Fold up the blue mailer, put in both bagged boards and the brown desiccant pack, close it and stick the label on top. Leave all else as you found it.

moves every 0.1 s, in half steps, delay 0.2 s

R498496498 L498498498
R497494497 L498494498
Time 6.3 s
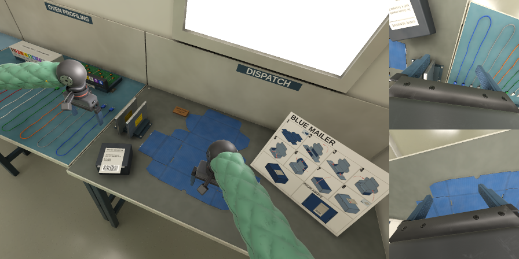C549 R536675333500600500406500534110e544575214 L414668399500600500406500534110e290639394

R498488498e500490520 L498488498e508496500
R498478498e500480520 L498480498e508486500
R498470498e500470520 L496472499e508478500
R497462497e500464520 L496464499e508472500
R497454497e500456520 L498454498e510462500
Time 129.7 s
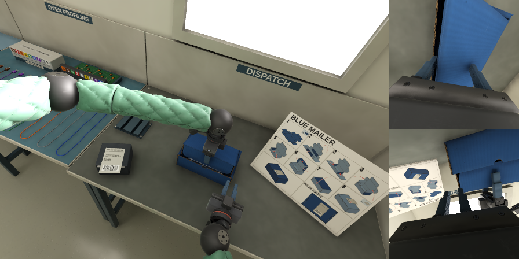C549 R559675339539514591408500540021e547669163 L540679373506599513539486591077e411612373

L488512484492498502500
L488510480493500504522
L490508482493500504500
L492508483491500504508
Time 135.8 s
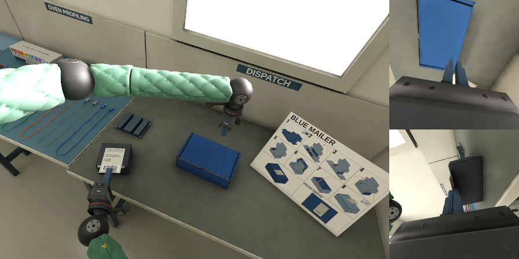C549 R444684352496504600500600496000e525682197 L552658386501600502541498591007e425599373

R540438457498508500500
R567456490500510500500
R591474513500512500500
R602486525498514500500e546476506
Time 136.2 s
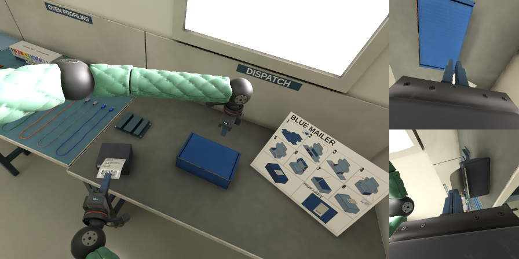C549 R451671340500506600499600494000e533679190 L552658386501600502541498591007e425599373

R600488528498514500500e545476509
R600490528500514498500e543476509
R598490526500514498500
R602490525498514500500
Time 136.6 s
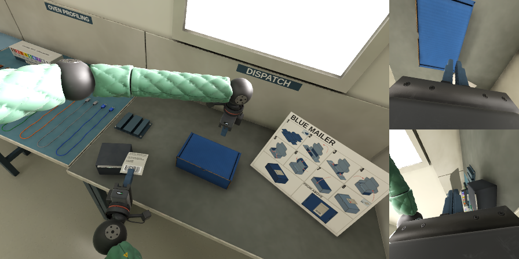C549 R473669346509507599499600493000e542674190 L552658386501600502541498591007e425599373

R600490526498512500500
R598490528498512500500
R600490528498514500500e536478517
R600488530500514500500e535476519
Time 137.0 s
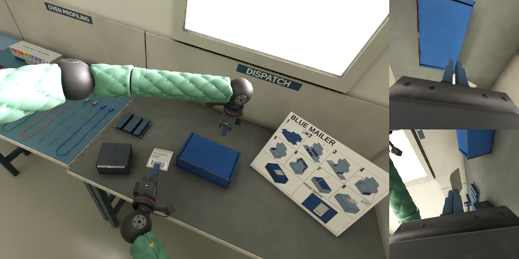C549 R494667352518508598498600492000e550669190 L552658386501600502541498591007e425599373

R598490528500514500500e530478518
R600490528498514500500
R598492526498514500500
R600494526498514498500
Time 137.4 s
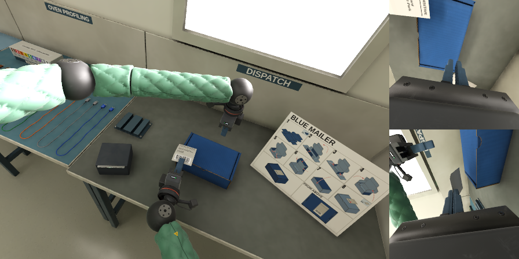C549 R519665359529509595497600492000e557665192 L552658386501600502541498591007e425599373

R596496527498514498500
R574504521498512500500
R552508513500510500500e508492519
R524506505e505494515
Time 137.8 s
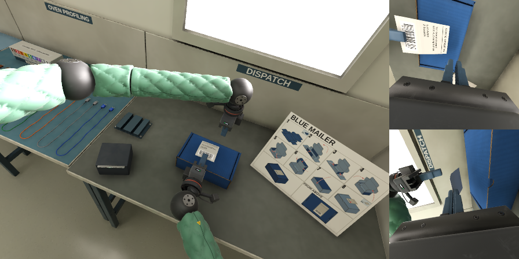C549 R538665364537510592496599491000e561662195 L552658386501600502541498591007e424599374

R506500501e503498512
Re498502511
hold
hold
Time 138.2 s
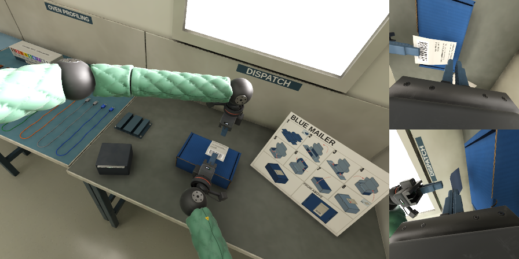C549 R543667365540510591496600491000e561661195 L552658386501600502541498591007e424599374

hold
R496496501
hold
R496496499
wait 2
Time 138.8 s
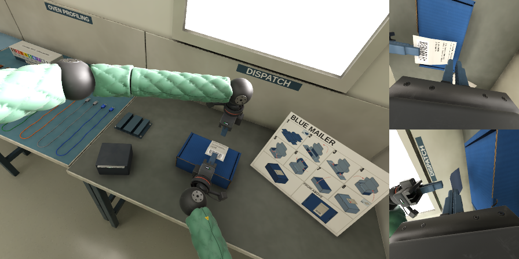C549 R543667365540510591496600491000e561661196 L552658386501600502541498591007e424599374

hold
R496520501 L496526493
R496542501 L495558487
R496550501 L495574485
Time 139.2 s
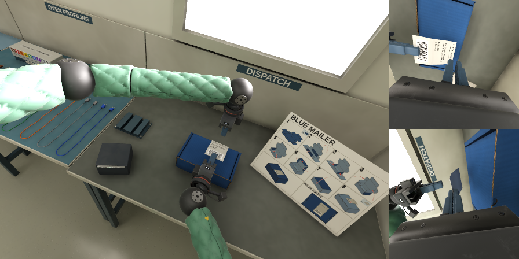C549 R542670365540510591496599491000e561662196 L552662385501600502541498591007e424600373

R498548500 L494570489
R498538498 L494568493e516530480
R498526498500500500510 L495568495e520526479
R498510498 L497552497
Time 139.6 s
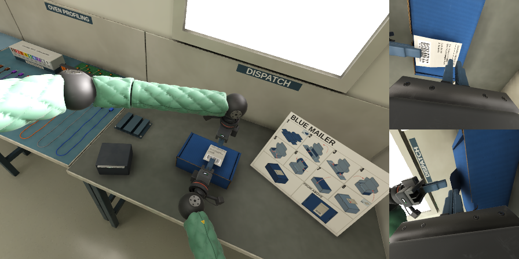C549 R543679366540510591496600491000e556665194 L551676384501600502541498591007e425608370

R498502498500500500513 L496534499
R498494498 L496518499
R498494498
R495492495
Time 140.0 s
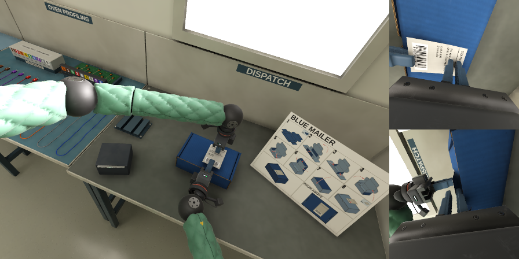C549 R543680365540510591496600491013e556665194 L551684383501600502541497591007e425611368

R493494487
R486494474
R479492459 L496506499500500500511
R471482443e509494463 L493494495
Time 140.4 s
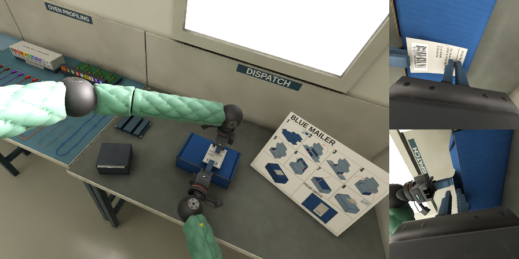C549 R541679363540510591496599491013e556665192 L551684383501600502541498591007e426611368

R469470433500500500517 L491482488500500500523
R466458429 L484474471
R465448432500500498529 L475476452
R469448441 L472494445
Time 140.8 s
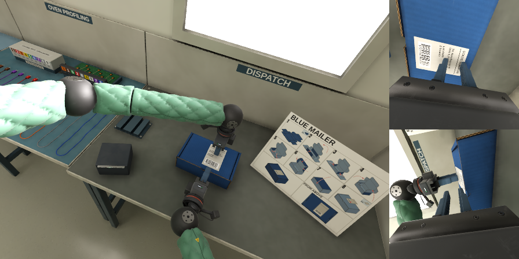C549 R535673347540511591495599491040e558664181 L549681379501600502541497591030e423611369

R476452454 L474512446
R487472476e511490494 L483524469
R497490495 L494526489
L498516498
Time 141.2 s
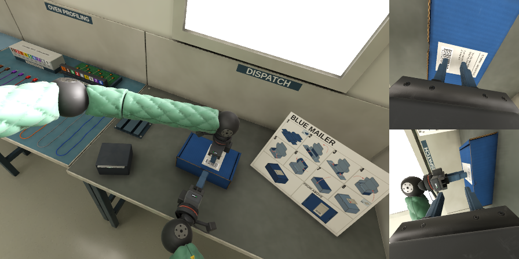C549 R531665339540510591496599490050e560661174 L545684370501600503541497591030e419614369

hold
hold
hold
L496462499
L494418499498500500511e501466516
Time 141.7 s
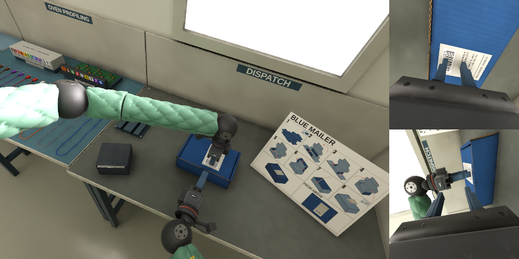C549 R531665340540510591496599491050e560661175 L545684370501600503541497591030e419615369

L480390500e489454527
L460392496500500500529e473458528
L440402495e457466528
R493496497 L432412496500500500510e448474525
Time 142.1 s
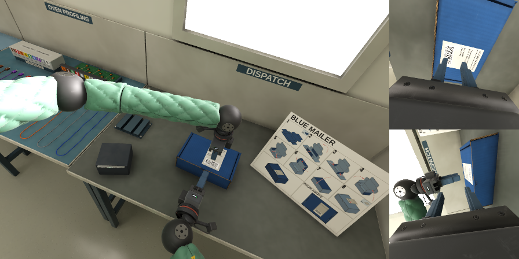C549 R532665340540510591496599490050e560661175 L543668371501600502541498591052e414607375

L436444497e453486518
L453472498e470494511
L477490499e488498503
L492496500e502500500
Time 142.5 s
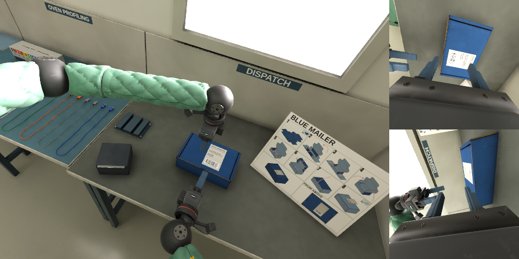C549 R531665339540510591496599490050e560661174 L530653370501600503541497591070e403602379

hold
hold
hold
hold
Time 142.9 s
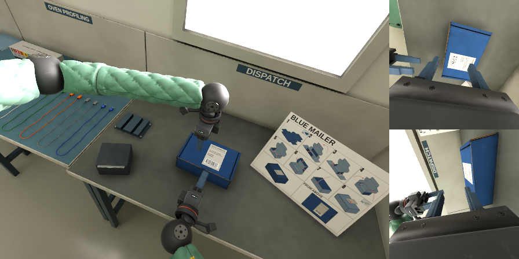C549 R531665339540510591496599490050e560661174 L529653370501600502541498591070e402602380

L494496499
L494496499
hold
hold
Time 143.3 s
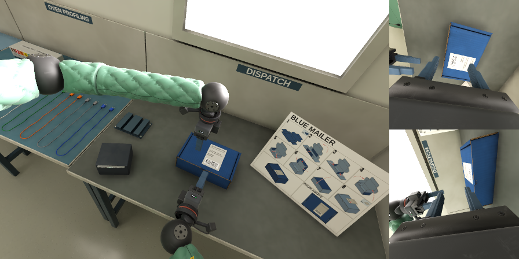C549 R531665339540510591496599490050e560661174 L528653370501600502541497591070e402602380

hold
hold
hold
hold
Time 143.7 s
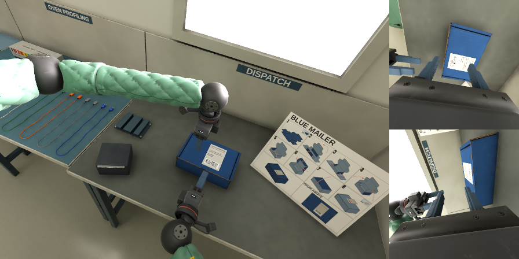C549 R531665339540510591496599490050e560661174 L528653370501600502541498591070e402602380

hold
hold
hold
hold
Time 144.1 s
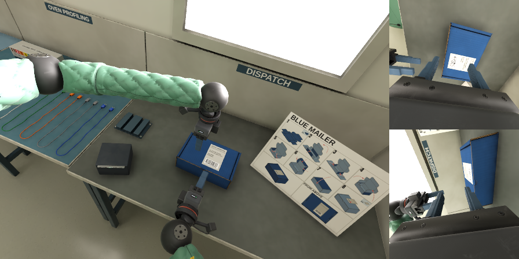C549 R531665339540510591496599490050e560661174 L528653370501600502541498591070e402602380

done
